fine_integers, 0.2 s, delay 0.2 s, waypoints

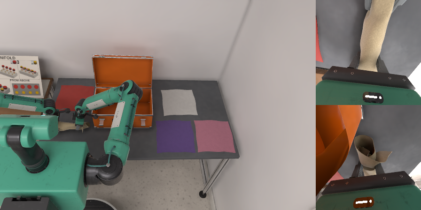R 544 36 38, -2 31 -95, -99 -11 -1, 33. L 532 158 34, -1 0 -100, -100 -10 1, 46. Base. Camera -331 -364 1329, 64 -8 -77, -3 -100 8
54373,3551,3828,-21650,19326,3300,3336,53231,15831,3383,23184,-21060,-68,4558,0,0,0

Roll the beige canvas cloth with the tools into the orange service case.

54373,3551,5628,-21616,19379,3385,2329,53031,15837,5183,23207,-21048,-46,3515,-71,68,-1
